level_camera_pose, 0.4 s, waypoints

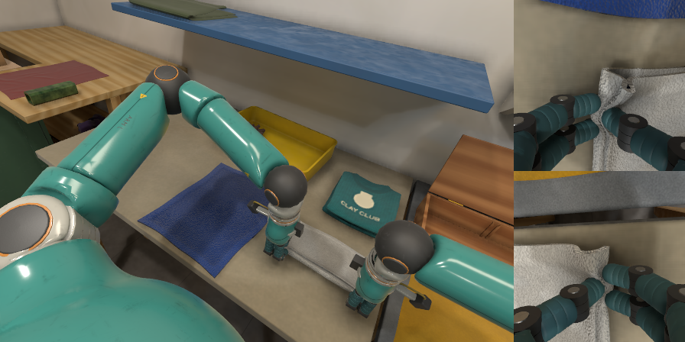R 267 517 264, 15 97 20, -55 25 -80, 0, tips 0 -5 144, 12 10 145, -12 12 145. L 110 518 370, 14 97 19, 55 -23 80, 0, tips 0 10 143, 12 -7 144, -12 -7 145. Base. Camera 1342, 6 62 78, 100 -10 0
R567629316515597520445525420000t500500500i500500500m500500500 L527629342514597519555477580000t500500500i500500500m500500500 B500500500

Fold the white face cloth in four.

R566629315515597520445525420053t500468501i500525502m500524502 L527629342514597519555477580053t500527502i500471502m500471501
